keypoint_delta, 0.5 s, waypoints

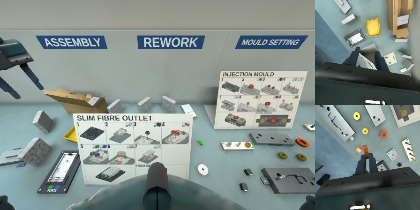R 682 315 189, 0 100 1, 40 -1 92, 10. L -383 198 279, 1 100 1, 64 -1 77, 45. Base. Head 0 43. Camera 524, 0 68 73, 100 0 0

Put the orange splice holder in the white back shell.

R500496501502499504499499495 L500500500 B500500500
